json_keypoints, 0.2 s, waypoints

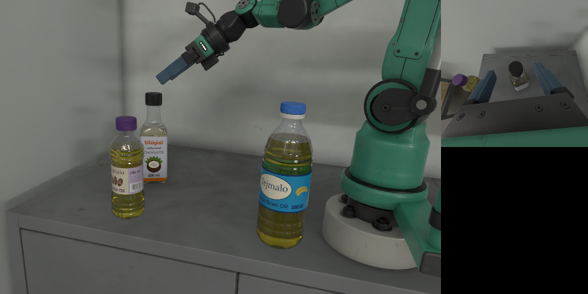R 369 -105 208, 76 13 -63, 17 -99 0, 64. Camera 113 517 274, 23 -93 -29, -97 -25 5
{"arm": {"points": [276.9, -120.2, 284.1, 361.5, -63.3, 208.3, 375.6, -145.8, 208.3]}}

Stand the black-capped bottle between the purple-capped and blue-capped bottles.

{"arm": {"points": [285.3, -118.8, 271.7, 369.8, -61.9, 195.7, 384.0, -144.4, 195.9]}}
